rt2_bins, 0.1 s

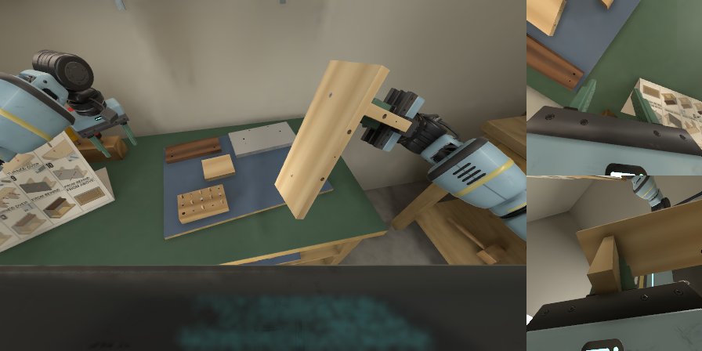R 422 -175 389, -17 89 43, -37 35 -86, 18. L 525 414 202, 0 1 -100, -70 72 0, 64. Base. Head 0 50. Camera 95 0 584, 64 0 -77, 0 -100 0

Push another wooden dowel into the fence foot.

0 129 129 125 124 117 124 255 125 122 124 128 128 132 121 128 128 128 128 128
